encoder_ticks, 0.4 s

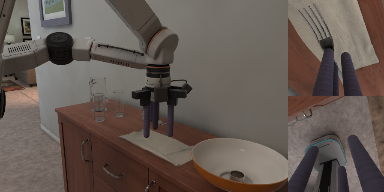R joints 168 8 -10 120 6 -55 -17, 486 -339 201, 0 0 -100, 43 -90 0, 59. L joints 105 -4 60 47 -30 -94 -31, 728 -67 111, 0 0 -100, -97 24 0, 16. Torso joints 681. Camera 47 -792 457, 63 74 -24, 76 -65 0
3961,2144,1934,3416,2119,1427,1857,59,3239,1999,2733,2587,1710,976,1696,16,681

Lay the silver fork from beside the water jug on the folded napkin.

3961,2144,1934,3416,2120,1427,1857,59,3177,1935,2695,2517,1701,1028,1730,12,682
